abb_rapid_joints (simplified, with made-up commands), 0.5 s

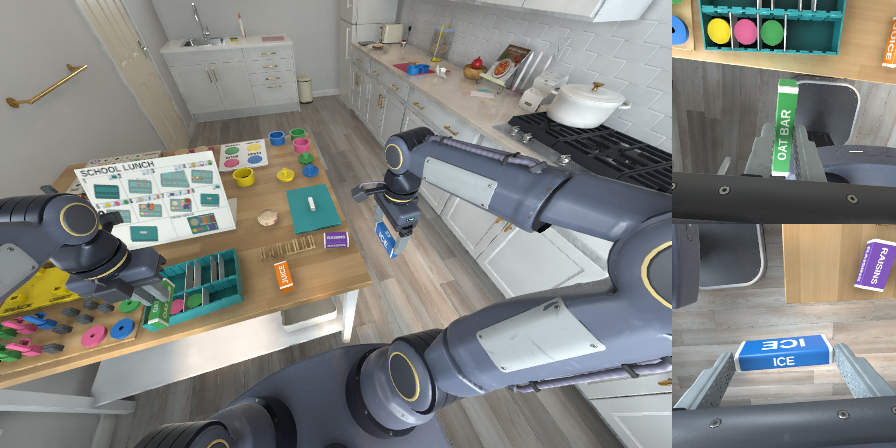R joints 2 -4 9 109 -20 78 -79, 336 -259 262, 0 0 -100, 100 0 0, 96. L joints -15 -4 -7 109 -21 78 12, 337 257 260, -1 0 -100, -1 -100 0, 17. Torso joints 542. Base. Head -19 49. Camera 45 -27 693, 63 -21 -75, -32 -95 0
T_ROB_R: MoveAbsJ [2.3,-4.2,8.7,109.0,-19.6,78.2,-78.8], v10, fine, tool0;
T_ROB_R: g_MoveTo 95.6;
T_ROB_L: MoveAbsJ [-14.6,-3.8,-7.5,109.0,-20.8,78.4,11.5], v10, fine, tool0;
T_ROB_L: g_MoveTo 16.9;
Set_torso [541.5];
Set_base [0.0,0.0,0.0];
Set_head [-18.5,48.7];

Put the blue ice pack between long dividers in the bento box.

T_ROB_R: MoveAbsJ [2.3,-4.1,8.8,109.0,-19.6,78.2,-78.8], v300, fine, tool0;
T_ROB_R: g_MoveTo 92.7;
T_ROB_L: MoveAbsJ [-14.5,-3.7,-7.5,108.9,-20.8,78.5,11.5], v300, fine, tool0;
T_ROB_L: g_MoveTo 14.1;
Set_base [43.4,141.5,-1.0];
